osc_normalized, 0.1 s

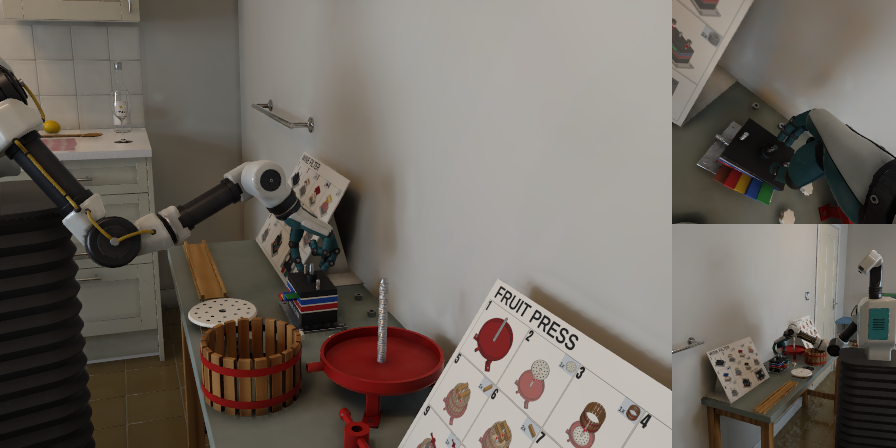R 575 -388 124, 0 0 -100, 97 -25 0, 35, tips 15 22 124, 23 72 125, 6 71 125, -10 40 66, -22 39 57. Base. Camera -123 -1529 596, 53 80 -27, 83 -55 1

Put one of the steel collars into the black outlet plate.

[-0.042, -0.101, 0.033, 0.001, -0.001, -0.083, 0.27, 0.000, 0.000, 0.000, 0.000, 0.000, 0.000, 0.000, 0.000, 0.000, 0.000, 0.000, 0.000, 0.000, 0.000, 0.000, 0.000, 0.000, 0.000]
